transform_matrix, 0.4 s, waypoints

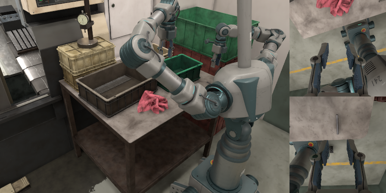R 378 -324 869, 1 0 -100, -1 -100 0, 36. L 380 145 1069, 0 1 -100, -36 -93 0, 36. Base. Camera -307 906 1526, 61 -56 -56, -67 -74 1
right matrix: 1.000 -0.010 0.014 0.378 -0.010 -1.000 0.003 -0.324 0.014 -0.003 -1.000 0.869; gripper: 0.036
left matrix: 0.933 -0.359 -0.001 0.380 -0.359 -0.933 0.005 0.145 -0.003 -0.005 -1.000 1.069; gripper: 0.036
base: 0.000 0.000 0.000

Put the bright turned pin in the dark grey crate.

right matrix: 1.000 -0.010 0.016 0.378 -0.010 -1.000 0.003 -0.324 0.016 -0.003 -1.000 0.839
left matrix: 0.686 -0.727 0.000 0.381 -0.727 -0.686 0.002 0.026 -0.001 -0.001 -1.000 0.978
